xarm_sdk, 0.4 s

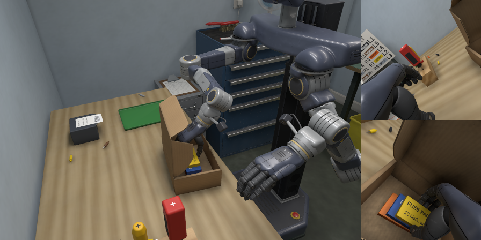R 506 155 855, 0 0 -100, 99 -11 0, 44, tips 15 17 124, 21 76 126, 4 76 125, -13 76 122, -28 71 109. L 434 450 952, 34 0 -94, -94 0 -34, 75, tips 15 -2 124, 21 -92 125, 4 -92 125, -12 -93 122, -27 -94 108. Base. Camera 751 837 1480, -25 -80 -54, -94 34 -6
right.set_servo_cartesian([506.3, 155.1, 854.5, 180.0, 0.2, 83.5])
right.set_gripper_position(389)
right.move_thumb(15.0, 16.7, 124.4)
right.move_index(21.5, 75.6, 125.6)
right.move_middle(4.1, 75.7, 125.3)
right.move_ring(-12.6, 75.8, 121.7)
right.move_little(-27.7, 70.7, 109.0)
left.set_servo_cartesian([433.8, 449.5, 952.0, -160.3, 0.0, -89.8])
left.set_gripper_position(662)
left.move_thumb(15.3, -2.3, 124.2)
left.move_index(21.0, -91.7, 125.4)
left.move_middle(4.3, -92.2, 125.5)
left.move_ring(-12.4, -92.8, 121.8)
left.move_little(-27.5, -93.7, 107.6)
base.move(0.0, 0.0, 0.0)

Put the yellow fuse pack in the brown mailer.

right.set_servo_cartesian([506.5, 154.0, 847.8, 179.8, 0.0, 83.5])
right.set_gripper_position(258)
right.move_thumb(15.9, 48.7, 115.4)
right.move_index(20.8, 57.6, 121.6)
right.move_middle(4.7, 64.7, 122.5)
right.move_ring(-11.9, 70.7, 120.9)
right.move_little(-27.8, 70.6, 109.0)
left.set_servo_cartesian([433.3, 449.5, 951.9, -160.2, 0.0, -89.8])
left.set_gripper_position(659)
left.move_thumb(15.4, -2.0, 124.2)
left.move_index(21.0, -91.5, 125.3)
left.move_ring(-12.4, -92.2, 121.8)
left.move_little(-27.5, -93.6, 107.8)
base.move(-0.2, 0.2, 0.0)
